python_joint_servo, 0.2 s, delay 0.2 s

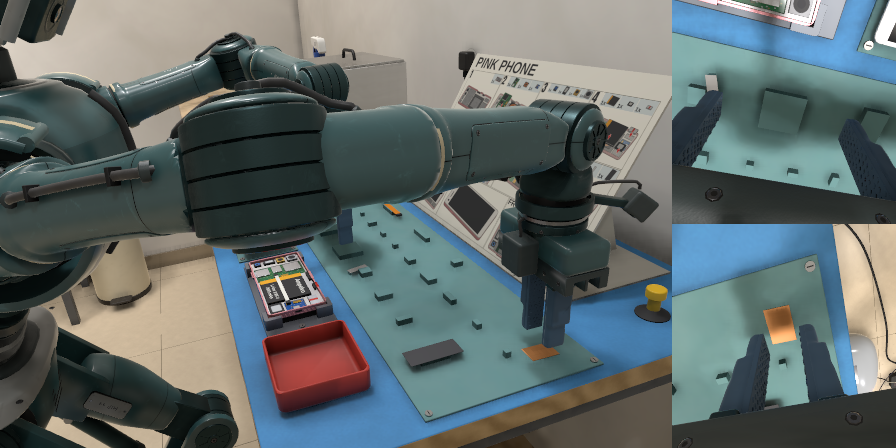R joints 111 47 -120 72 -72 81 23, 550 -361 37, 0 0 -100, -5 -100 0, 25. L joints 103 9 -97 90 -77 86 -100, 424 -31 57, 0 0 -100, 0 100 0, 91. Torso joints 264. Base. Camera 222 -735 376, 26 88 -40, 95 -31 -9
right.servo_j([1.930, 0.819, -2.091, 1.256, -1.262, 1.412, 0.400])
right.gripper.move(0.025)
left.servo_j([1.799, 0.161, -1.688, 1.577, -1.349, 1.495, -1.751])
left.gripper.move(0.091)
torso.move(0.264)
base.move(0.000, 0.000, 0.000)

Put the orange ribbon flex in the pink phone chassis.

left.servo_j([1.770, 0.265, -1.703, 1.422, -1.376, 1.526, -2.005])
